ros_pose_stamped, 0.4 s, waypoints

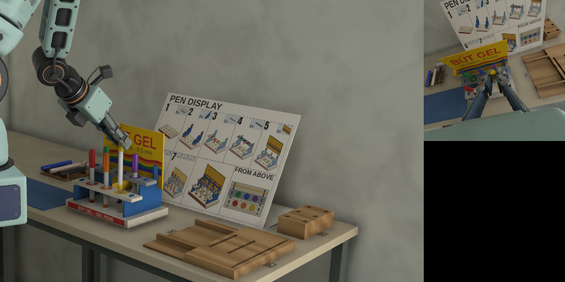R 440 320 183, 68 26 -68, 35 -94 0, 11. Base. Camera -196 -1159 567, 50 84 -23, 86 -50 5
pose: {position: {x: 0.4405, y: 0.3197, z: 0.1827}, orientation: {x: -0.902, y: -0.165, z: -0.392, w: 0.072}}
gripper: {position: 0.0114}
base: {forward: 0.0000, left: 0.0000, turn_left: 0.000}

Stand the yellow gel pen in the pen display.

pose: {position: {x: 0.4415, y: 0.3195, z: 0.1616}, orientation: {x: -0.902, y: -0.165, z: -0.394, w: 0.072}}
gripper: {position: 0.0000}
base: {forward: 0.0000, left: 0.0001, turn_left: 0.000}
